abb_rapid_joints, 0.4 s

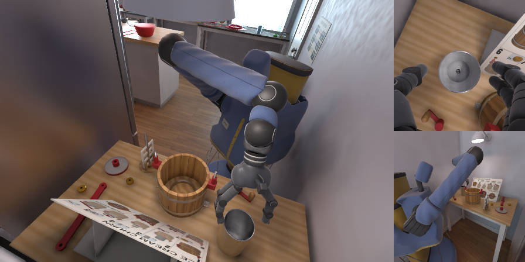R joints 131 -10 -84 93 -69 20 -122, 517 456 197, 24 34 -91, 84 -55 1, 118, tips 0 -71 177, 15 70 178, -15 70 178. Torso joints 320. Base. Camera 810 577 738, -44 -62 -65, -85 52 8
MoveAbsJ [131.5,-10.3,-83.6,92.5,-69.3,19.8,-121.7], vmax, fine, tool0;
g_MoveTo 117.8;
Set_thumb [0.0,-70.7,176.8];
Set_index [15.2,69.7,177.9];
Set_middle [-15.2,69.6,177.9];
Set_torso [319.8];
Set_base [0.0,0.0,0.0];

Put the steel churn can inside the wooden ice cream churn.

MoveAbsJ [131.2,-10.3,-83.7,92.7,-69.2,19.5,-121.7], vmax, fine, tool0;
g_MoveTo 118.1;
Set_thumb [0.0,-71.4,176.1];
Set_index [15.2,69.9,177.9];
Set_middle [-15.2,69.9,177.9];
Set_base [0.0,0.1,0.0];
